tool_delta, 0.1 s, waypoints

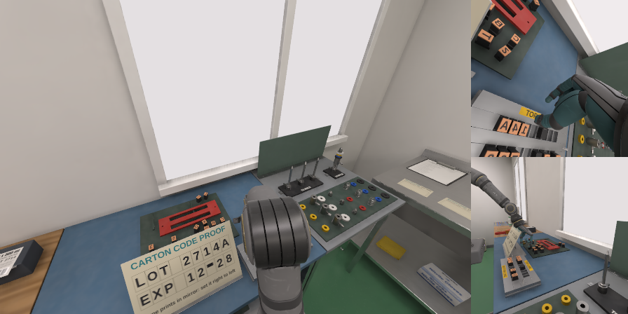R 84 622 478, 21 96 -17, -7 18 98, 17, tips 13 18 105, 13 60 106, 6 36 62. Base. Head -26 31. Camera 742, 0 52 85, 100 0 0

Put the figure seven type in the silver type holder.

R541518462510513555501t500500500i500500500m500500499 B500500500
